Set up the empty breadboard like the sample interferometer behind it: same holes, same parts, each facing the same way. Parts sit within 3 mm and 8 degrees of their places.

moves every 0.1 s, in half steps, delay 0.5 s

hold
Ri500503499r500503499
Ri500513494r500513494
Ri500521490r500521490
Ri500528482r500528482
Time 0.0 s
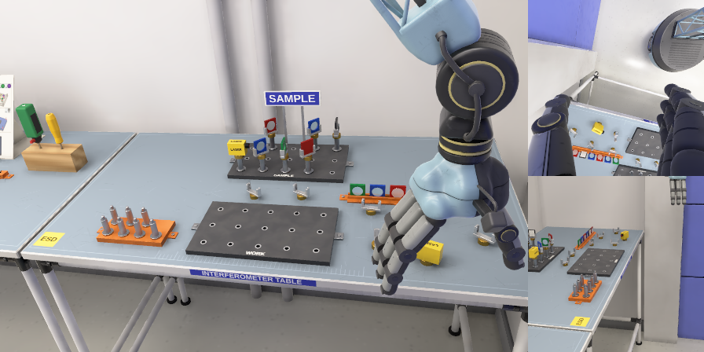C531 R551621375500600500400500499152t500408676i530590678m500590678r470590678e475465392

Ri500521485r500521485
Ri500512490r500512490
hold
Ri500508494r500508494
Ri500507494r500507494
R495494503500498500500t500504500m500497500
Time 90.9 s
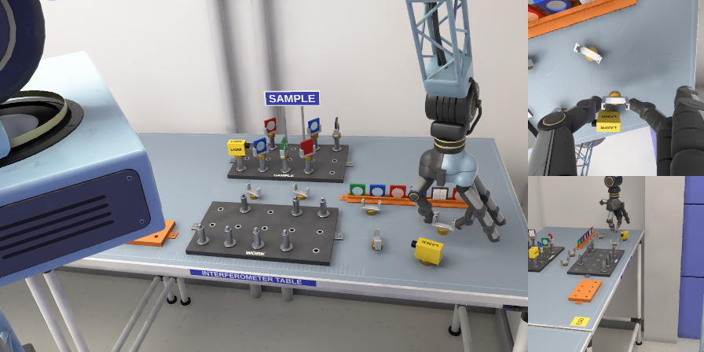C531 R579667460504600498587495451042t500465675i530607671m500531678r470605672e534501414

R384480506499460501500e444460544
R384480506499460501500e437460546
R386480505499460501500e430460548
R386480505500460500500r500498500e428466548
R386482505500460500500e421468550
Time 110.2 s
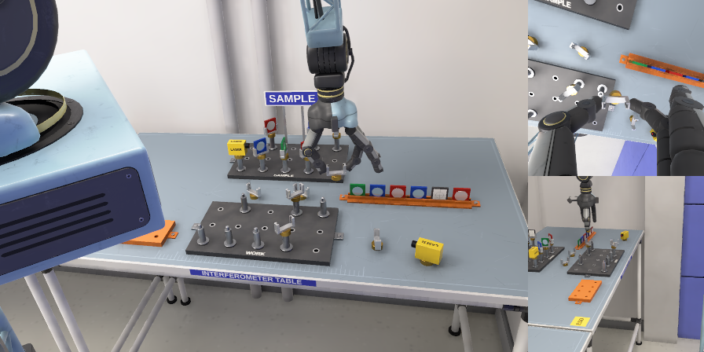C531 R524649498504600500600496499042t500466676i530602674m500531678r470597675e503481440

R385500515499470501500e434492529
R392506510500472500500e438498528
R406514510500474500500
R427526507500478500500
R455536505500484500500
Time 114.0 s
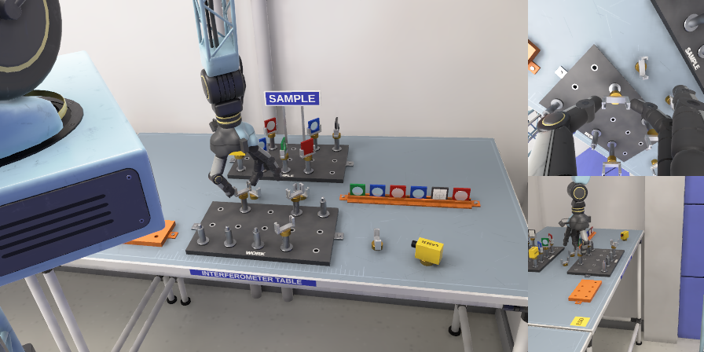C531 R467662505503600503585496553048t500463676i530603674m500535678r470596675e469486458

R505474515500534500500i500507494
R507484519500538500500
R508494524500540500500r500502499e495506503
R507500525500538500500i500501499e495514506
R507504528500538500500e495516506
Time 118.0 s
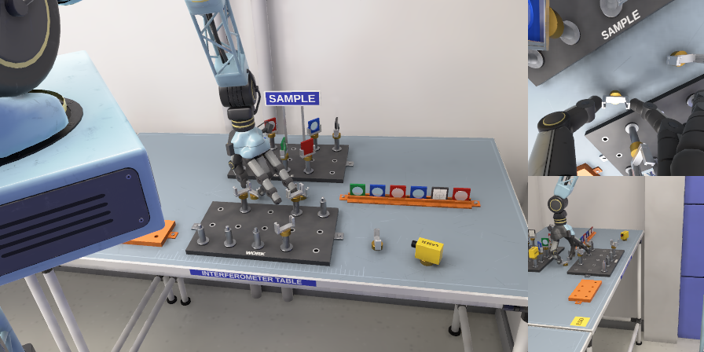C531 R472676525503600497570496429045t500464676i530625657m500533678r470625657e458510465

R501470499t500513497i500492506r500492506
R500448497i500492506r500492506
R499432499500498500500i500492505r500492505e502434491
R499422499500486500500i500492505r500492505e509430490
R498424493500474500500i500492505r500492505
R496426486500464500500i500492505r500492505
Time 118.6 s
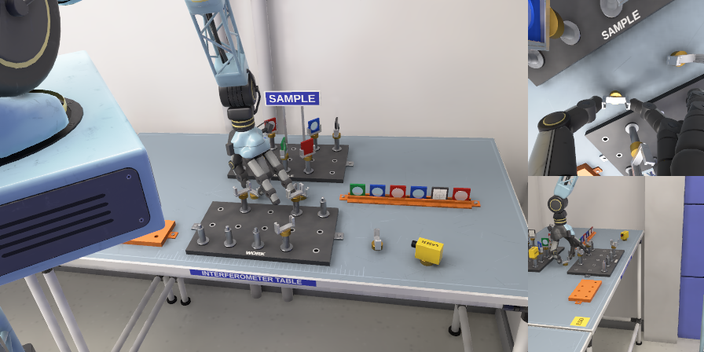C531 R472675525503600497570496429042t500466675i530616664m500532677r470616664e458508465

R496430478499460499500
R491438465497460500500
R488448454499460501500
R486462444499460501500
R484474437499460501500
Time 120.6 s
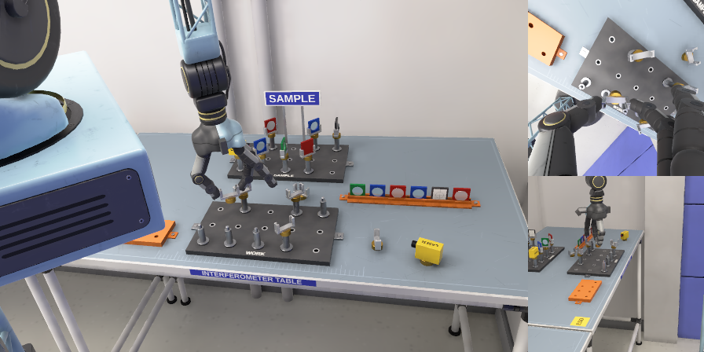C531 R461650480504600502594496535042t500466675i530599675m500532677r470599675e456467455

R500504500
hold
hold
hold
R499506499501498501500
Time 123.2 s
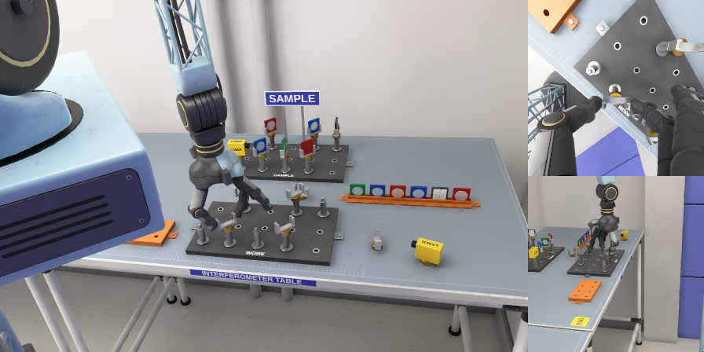C531 R458662471503600503584496553046t500464676i530599675m500534678r470599675e449478461

R514458496500514500500i500515489r500515489
R527454494500526500500i500513490r500512490
R542462489500536500500i500510492r500508494
R555476487500540500500r500505496
R561490485500540500500r500503498
R563496487499540501500
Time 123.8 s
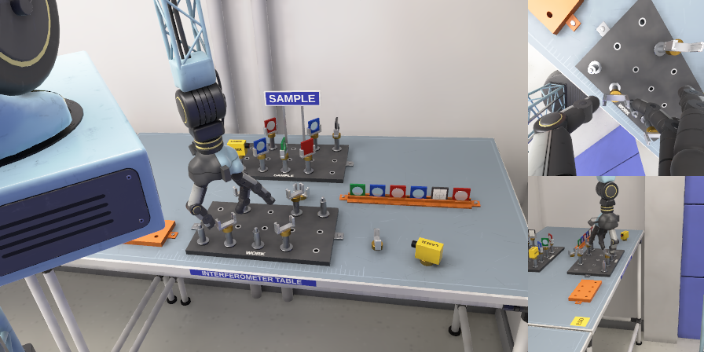C531 R458659471503600503585496553056t500459676i530610668m500539678r470611668e449475460

R564500485499542501500i500501499
R564500485500542500500
R563500484500540500500
R561500485500540500500
R563500487500540500500
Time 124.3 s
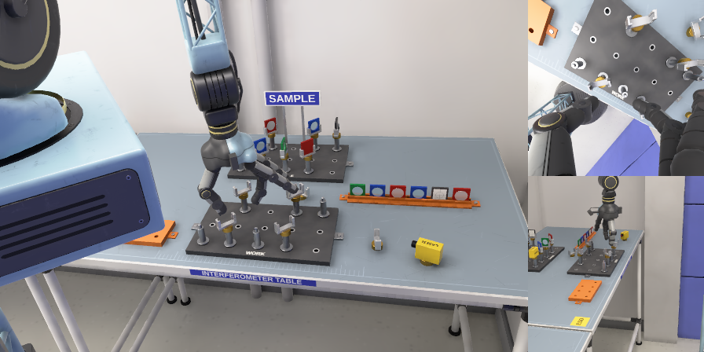C531 R469651469504600502597495526057t500458676i530624658m500539678r470624657e459467455

R564500485500540500500
R563500487500540500500
R563500484500542500500e550504477
R563500487499542499500e548504476
R564500485499540499500
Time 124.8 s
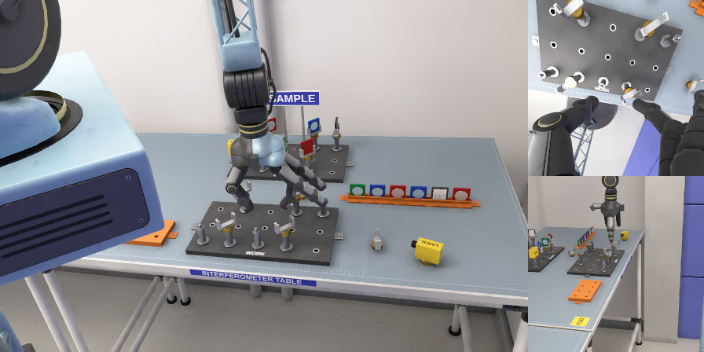C531 R485651465504600500599496490058t500458676i530624657m500539678r470625657e474467450

R564500485500540500500
R564498485501540499500
R564498485501540499500
R561500485500540500500
R564500485500542500500
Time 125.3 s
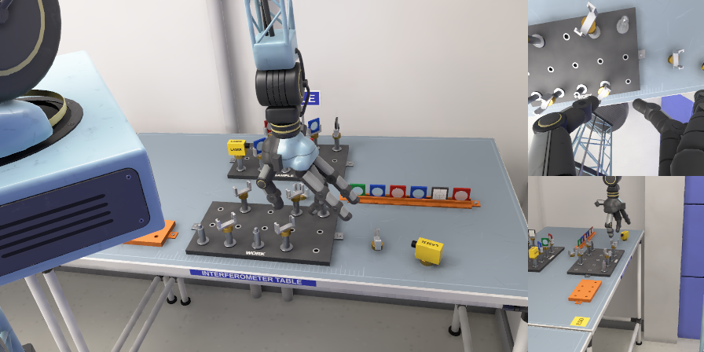C531 R501651462504600498589496455058t500458676i530624657m500539678r470625657e487468444

R564500485500542500500
R563500487500540500500
R563500487500540500500
R563500487500540500500
R563500484500540500500
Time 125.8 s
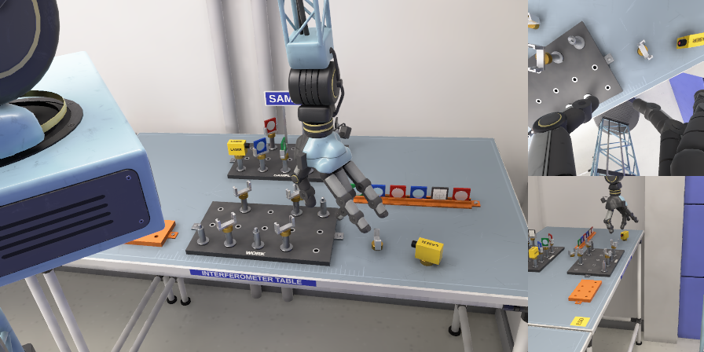C531 R517651458503600497568496426058t500458676i530624657m500539678r470625657e499470438

R564500485500540500500
R564500485500540500500
R564500485500540500500
R564500485500540500500
R563502484500540500500e526516483
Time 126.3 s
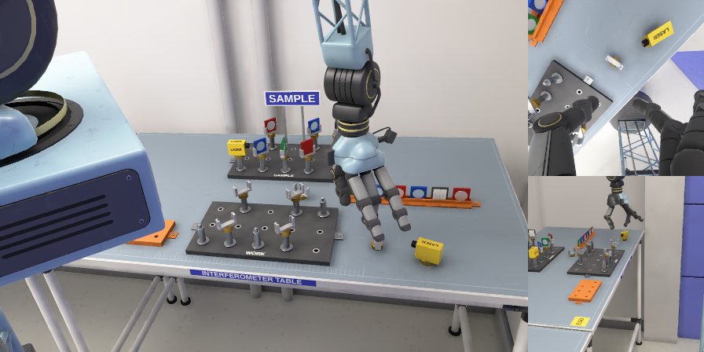C531 R533651455502600496537496407058t500458676i530624657m500539678r470625657e507472432

R563504484499542499500e526520483
R563508484499542499500e525524484
R560516487500540500500e523532489
R555528487500540500500
R548538489500540500500
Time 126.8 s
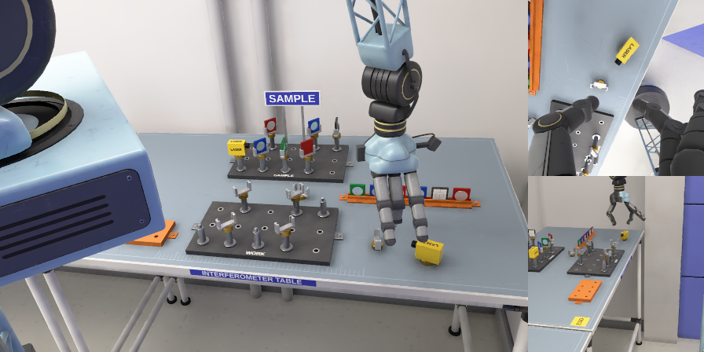C531 R549651451500600495502495400058t500458676i530624657m500539678r470625657e514475428

R535544491501536499500
R522546496501530499500
R510538495501518499500
R504526498
hold
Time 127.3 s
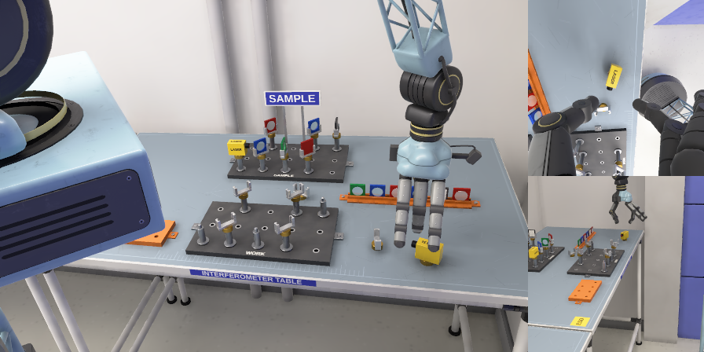C531 R565655448498600495466495406058t500458676i530624657m500539678r470625657e520483424

R500502500500500500500
R499500499
hold
hold
R500508500t500503500m500497500
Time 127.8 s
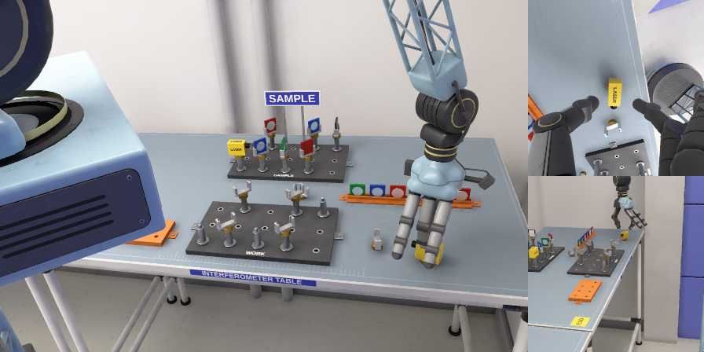C531 R570665447497600496447495416058t500458676i530624657m500539678r470625657e524494425

R500516500t500505500m500496500
R499522499m500496500
R499522499t500504500m500496500
R499522499t500505500m500496500
R500522500m500496500
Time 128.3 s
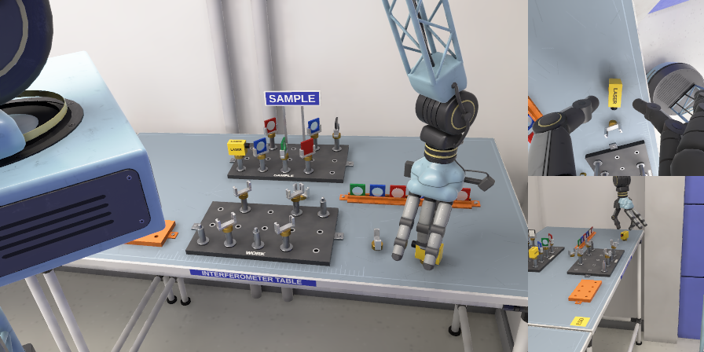C531 R570665446497600496446495416058t500458676i530624657m500539678r470625657e523494425

R501518499t500504500m500496500
R501512499t500504500m500496500
R500506500t500504500m500496500
R500506500t500504500m500496500
Rt500504500m500496500
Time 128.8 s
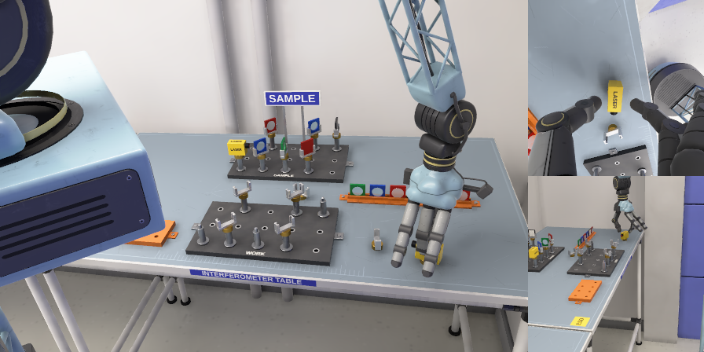C531 R570670446497600496446495416047t500463676i530624657m500534678r470625657e524498425

R499504499t500504500m500496500
R500502500t500504500m500496500
R499504499t500504500m500496500
Rt500504500m500496500
R500502500t500504500m500496500
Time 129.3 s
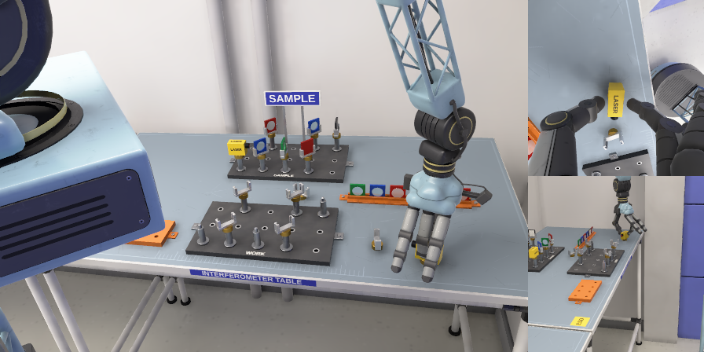C531 R570673446497600496446495416035t500470676i530624657m500528678r470625657e525502426

Rt500499500m500496500
R500496500t500501500m500498500
R500484500t500506498i500496504m500490497r500497502
R500472500500496500500t500512496i500493506m500484493r500493506
R497456500500484500500t500513495i500493506m500481492r500492507
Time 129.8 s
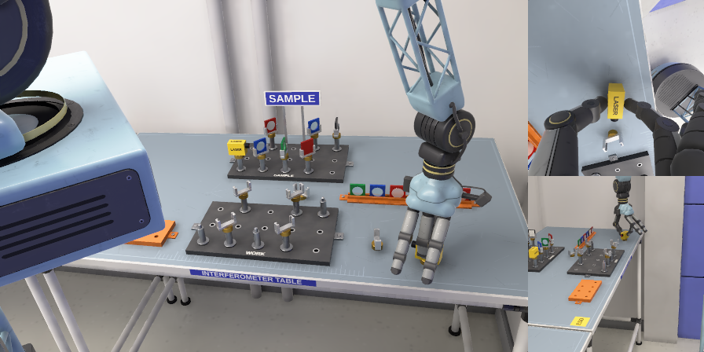C531 R570674446497600496446495416025t500474675i530624657m500523678r470625657e525502426

R492446500500472500500t500514495i500492506m500481492r500492506
R488440505500464500500i500492506m500482493r500492506e492438491
R480442504500460500500t500513496i500492506r500492506e491442492
R473446506500460500500i500492505r500492505e488446495
R466450508499460501500i500492505m500481493r500492505e483446498
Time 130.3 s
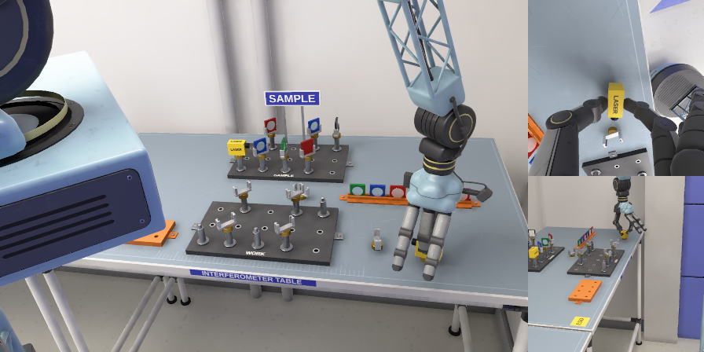C531 R570671446497600496448495415021t500476675i530620661m500520677r470621661e524500426

R459456509499460501500i500492505r500495503e482450500
R457462512500460500500i500492505r500494503e479454503
R452468511500460500500i500492504r500494503e478458504
R450472511500462500500e478466507
R445476513499462501500r500495502e476468508
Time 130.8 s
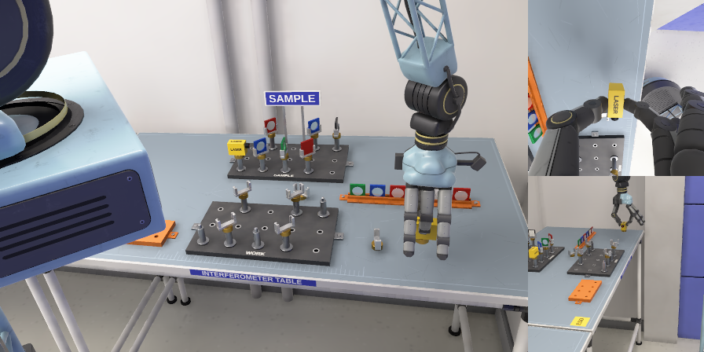C531 R565657447499600496478496402020t500477675i530609669m500520677r470608670e522485424

R443482513499462501500i500496501r500495502e475472510
R443484513499460501500e475474510
R443488513500460500500r500497501e475478513
R443490513500460500500e475480513
R443492513500462500500
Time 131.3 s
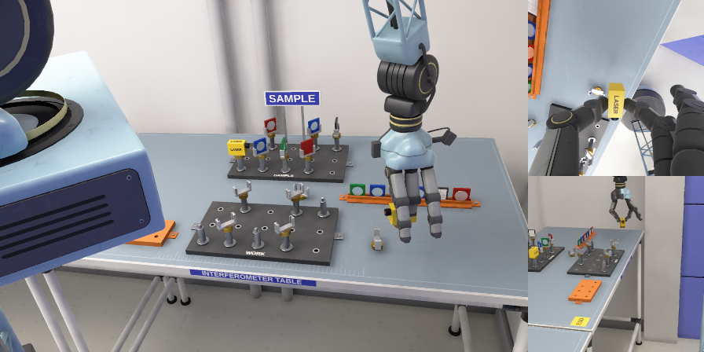C531 R554648450501600496513495401020t500477675i530598675m500520677r470600674e517474424

R443496513499460501500
R443496513499460501500
R441498512500460500500
R441498512500462500500
R441498512500462500500
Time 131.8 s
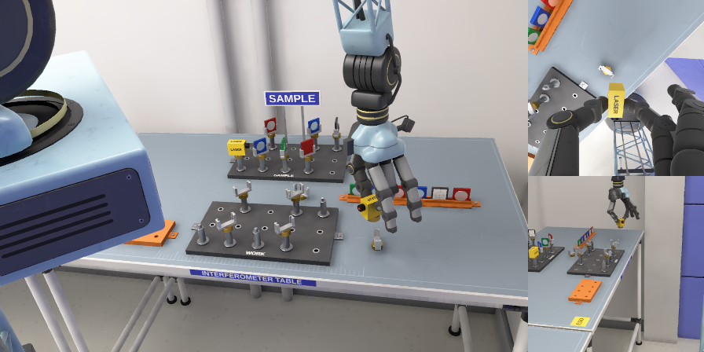C531 R538645454503600496549495413020t500477675i530594676m500520677r470595676e509467428

R443498513500462500500
R443500513500460500500
R443500513500460500500
R441500512500460500500
R443498513500460500500
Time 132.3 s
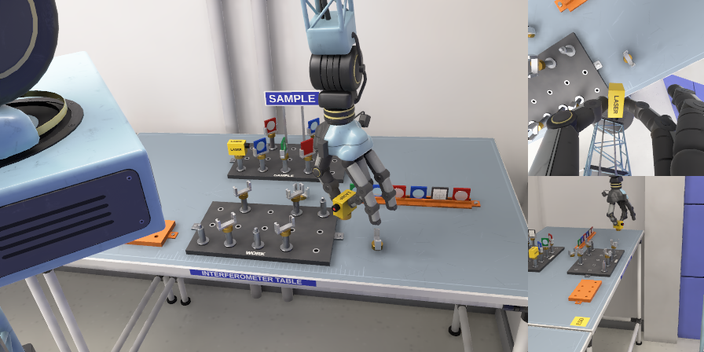C531 R523644457504600497576495435020t500477675i530594676m500520677r470595676e501464433

R443498513499460501500
R443498513499462501500
R444500512500462500500
R441500512501460501500
R440498513501460501500
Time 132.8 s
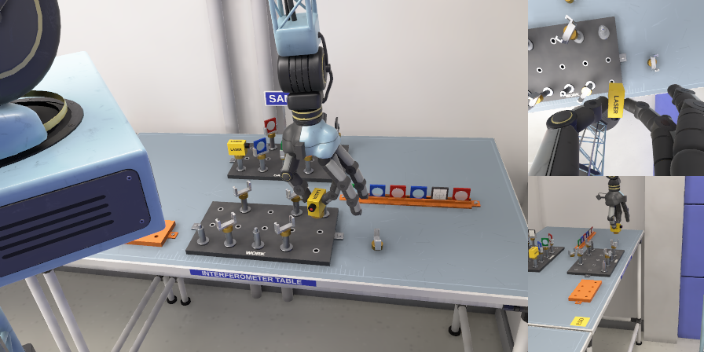C531 R510645460505600498593495463020t500477675i530594676m500520677r470595676e493463438

R443498513500460500500
R444500512500460500500
R441500512500462500500
R441498512500462500500
R443498513500460500500
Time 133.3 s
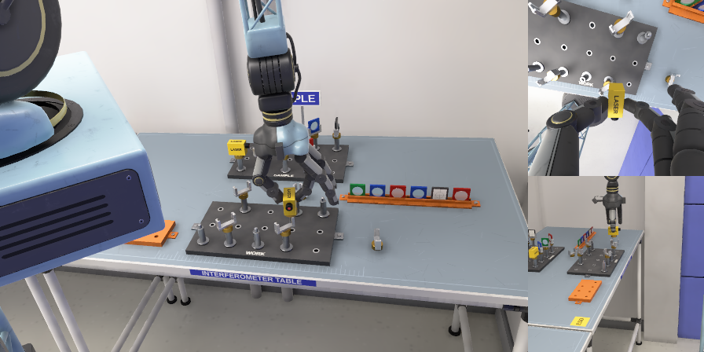C531 R495645463505600500600495497020t500477675i530594676m500520677r470595676e483462443

R443500513500460500500
R443500513500460500500
R443500510500460500500
R444498512500460500500
R444498512500462500500
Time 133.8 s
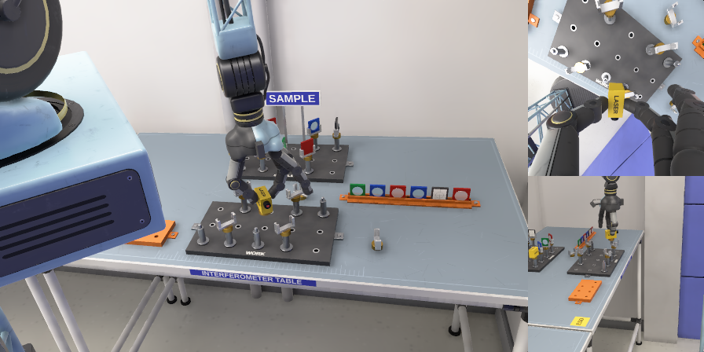C531 R481644466505600502595495531020t500477675i530594676m500520677r470595676e471461448

R443498513500462500500
R443500513500460500500
R443500513500460500500
R444500512500460500500
R444502512500462500500
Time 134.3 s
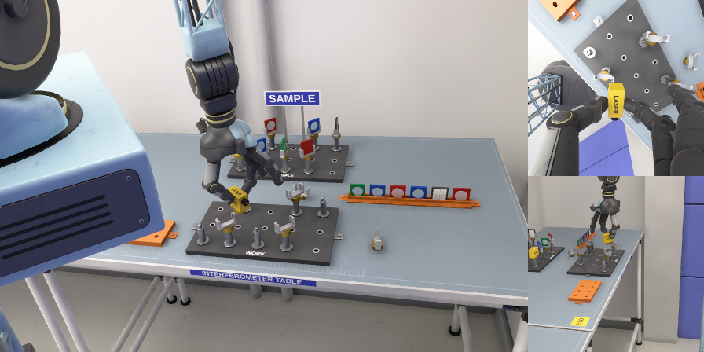C531 R466645469504600503578495562020t500477675i530594676m500520677r470595676e458461452

R444510512500460500500
R448518510500462500500
R459528509500466500500
R475534507500472500500
R487532502499482501500e478534515
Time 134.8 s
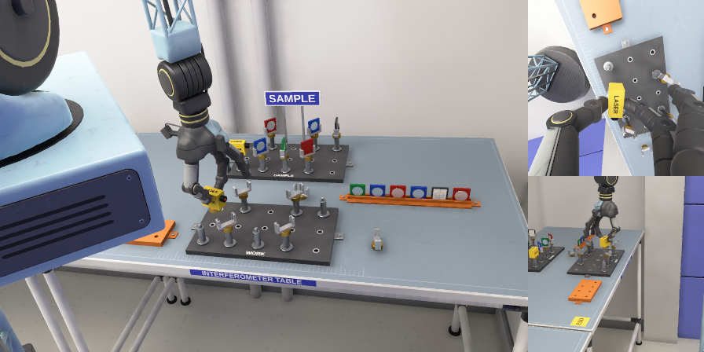C531 R452645473503600504552495585020t500477675i530594676m500520677r470595676e446461454

R497522500501492501500e482522511
R499512499e489516506
Re490504502
hold
hold
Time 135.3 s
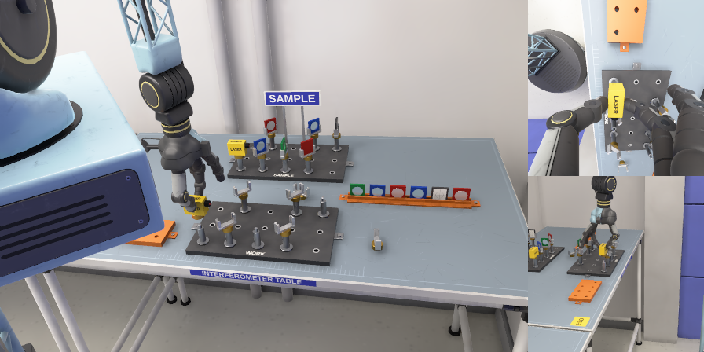C531 R442651475502600505525495597020t500477675i530594676m500520677r470595676e436466457

hold
R501504499496500499500
R503508500
R503510500496500499500
R501506499
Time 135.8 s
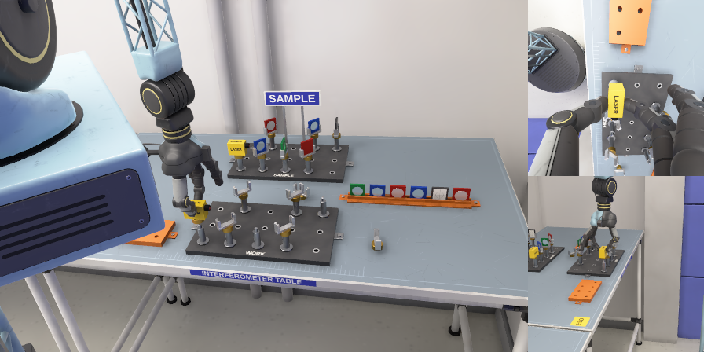C531 R441653475501600505523495597020t500477675i530594676m500520677r470595676e433469459

R499504499
R500504500
R501508499
R501508499
R499508499
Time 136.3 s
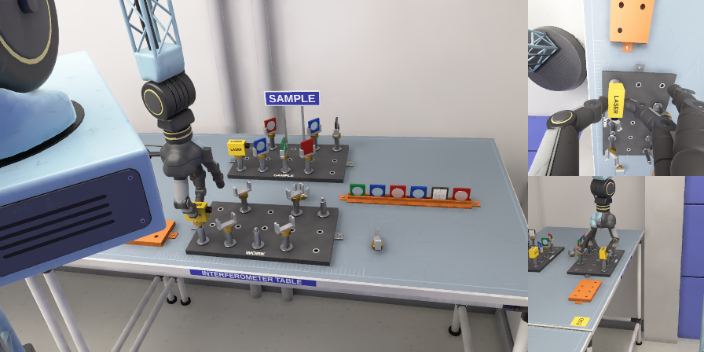C531 R442655475502600502523497597020t500477675i530594676m500520677r470595676e437471459

R500506500
hold
hold
hold
hold
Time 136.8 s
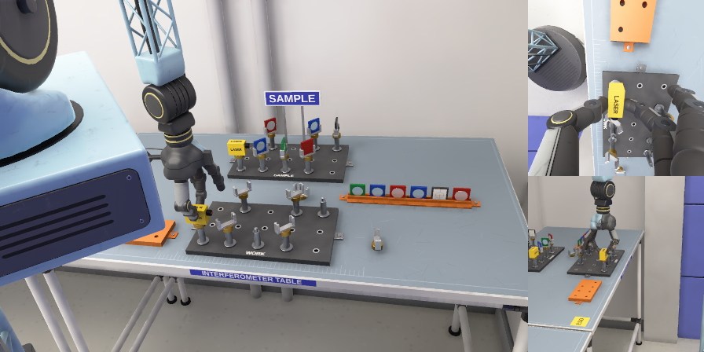C531 R441657475502600503523497597020t500477675i530594676m500520677r470595676e437473460

hold
R500502500t500506498m500490497
R499504499t500499500m500499500
R500506497m500501500
R501506499
R501502499t500499500m500501500
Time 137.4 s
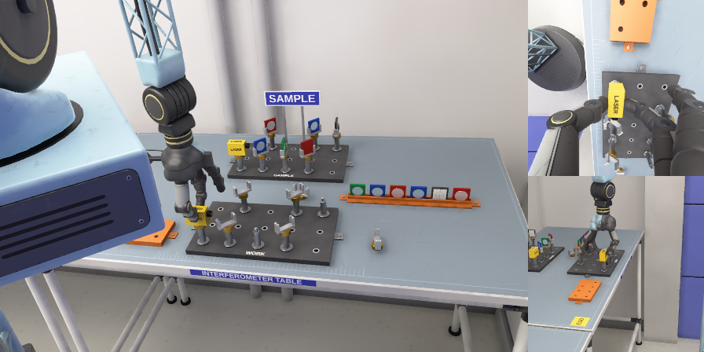C531 R442658475502600503523497597020t500477675i530594676m500520677r470595676e436473460

Ri500502499m500501500r500502499
R499496499t500495500i500504498m500505500r500504498
R499494499t500490500i500514493m500510500r500515492
R500484500t500488500i500522488m500512500r500517491
R503474500500498500500t500487500i500520488m500512500r500520487
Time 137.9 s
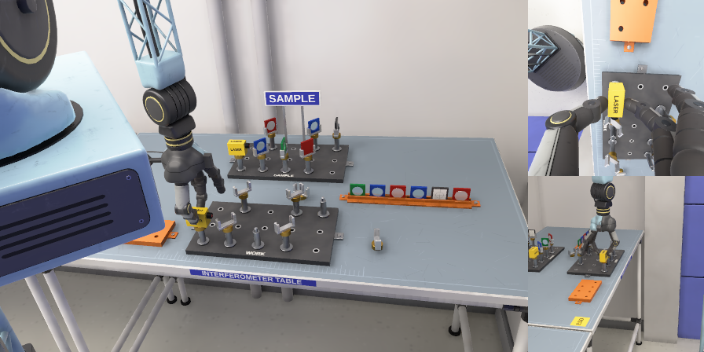C531 R442659475502600503523497597024t500475676i530594676m500522678r470595676e436475461

R510458507500492500500t500488500i500515490m500512500r500516488
R522452514500486500500t500489500i500509492m500510500r500512491
R544460529500478500500i500507494m500507500
R562476539500472500500r500504497
R575488551499468501500t500498500e637506472
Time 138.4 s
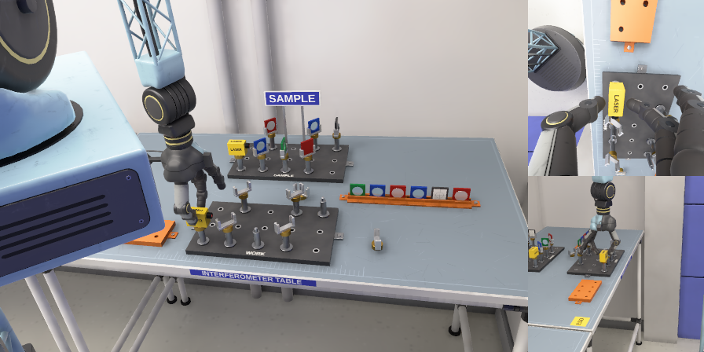C531 R441657475502600503523497597040t500467676i530607670m500530678r470606670e436473460

R581494556500466503500e630518471
R587498559500462503500e619524472
R591500560501462501500
R591500560501462501500
R590500562501462501500
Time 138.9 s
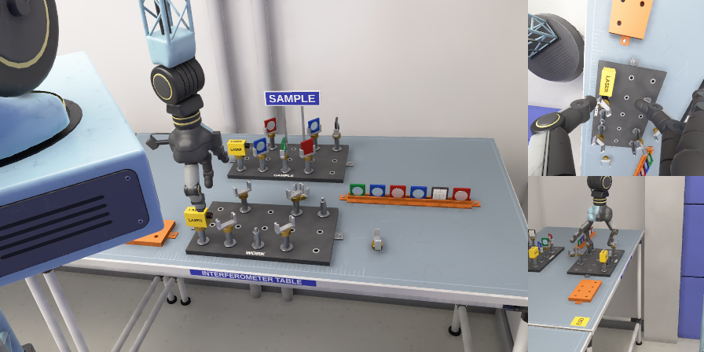C531 R451648481502600503505497600066t500454676i530624657m500544678r470624658e460466454

R588500560501462501500
R588504560501462501500
R587510559501462501500
R585518558503462500500
R577530552503464500500
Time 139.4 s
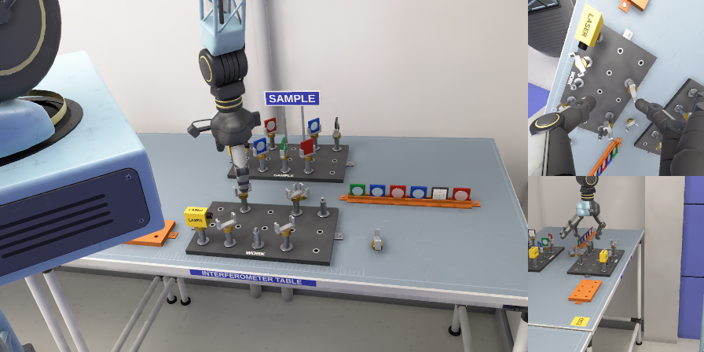C531 R470648495500600503476497597067t500454676i530624657m500544678r470624657e484473448

R566540546503468500500
R550552537500470500500
R537560528501472499500
R522562517501476499500
R512554508503482500500
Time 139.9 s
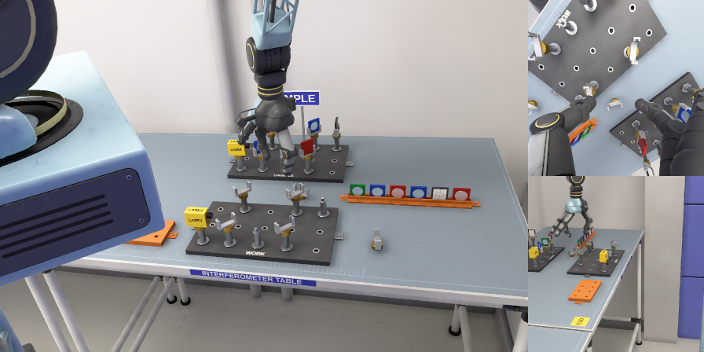C531 R492649510498600503445497584067t500454676i530624657m500544678r470624657e507489439

R504540501503490500500e504540498
R501526499e503526500
R500512500
hold
hold
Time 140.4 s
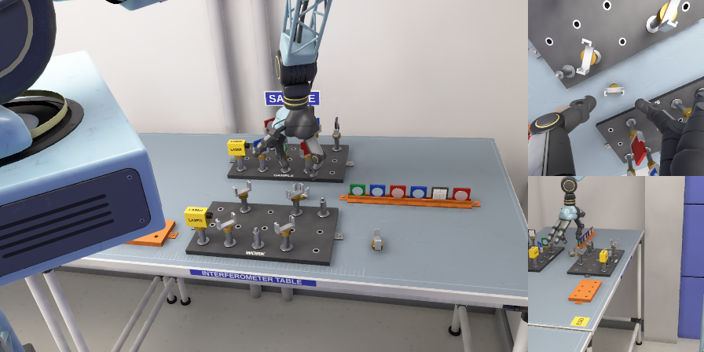C531 R505662519497600502426496567067t500454676i530624657m500544678r470624657e513510438

hold
R500512500500498500500t500501500m500499500
R500526500t500504500m500496500
R499536499500498500500t500505500m500495500
R500530500t500505500m500495500
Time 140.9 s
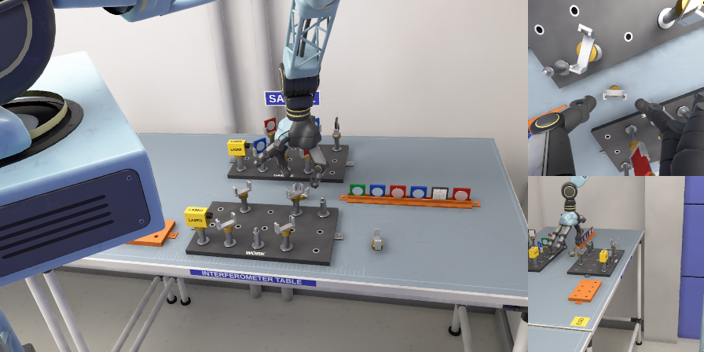C531 R505668520497600503423496563067t500454676i530624657m500544678r470624657e514516437

R500522500t500505500m500495500
R500514500t500505500m500495500
R500508500t500505500m500495500
R500504500t500505500m500495500
R500502500t500505500m500495500
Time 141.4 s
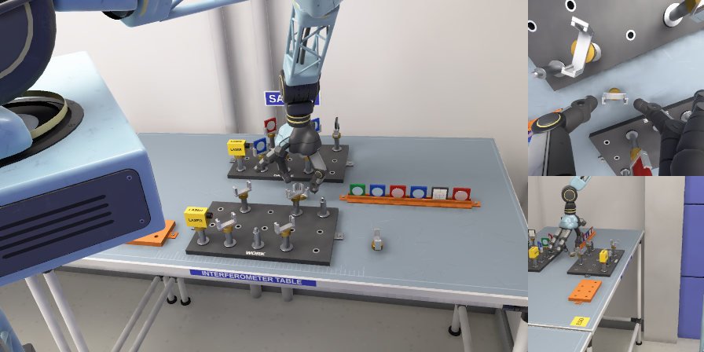C531 R505674520497600502422496562059t500457676i530624657m500540678r470624657e513521438

Rt500505500m500495500
Rt500501500m500499500
R500496500t500505499i500498502m500492498r500498502
R500486500t500510497i500493506m500484495r500493506
R500472500t500514496m500478493
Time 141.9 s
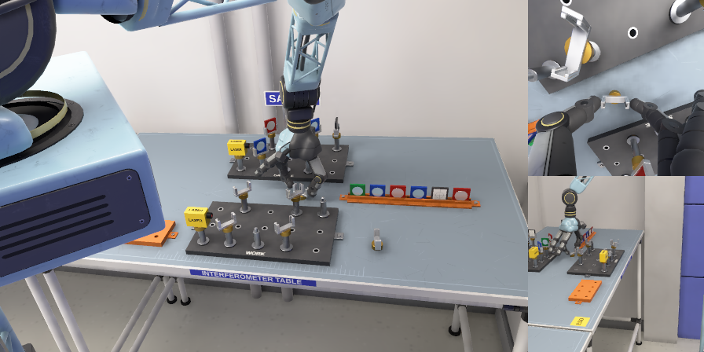C531 R505677520497600503422496562046t500464676i530624657m500533678r470624657e512523438

R500452497500504500500i500492506r500492506
R498434496500512500500t500514497i500492506m500479494r500492506
R495422490500524500500i500492506r500492506
R491420484499532501500i500492505r500492505e502416491
R486428474499532501500i500492505r500492505e502420489
R481438467499532501500i500492505r500492505e495420490
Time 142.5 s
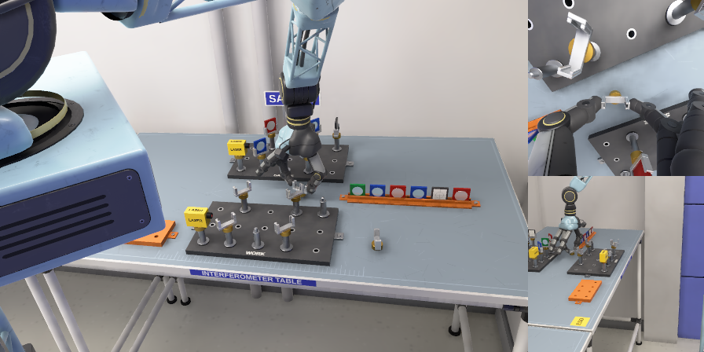C531 R505673520497600503422496562042t500465676i530619662m500531678r470619662e513521438

R475452456497532500500i500492505r500492505e488422492
R470460449497532500500i500492504r500492505
R465474437497532500500
R461480433500534500500
R458492424500538500500i500496502r500499500
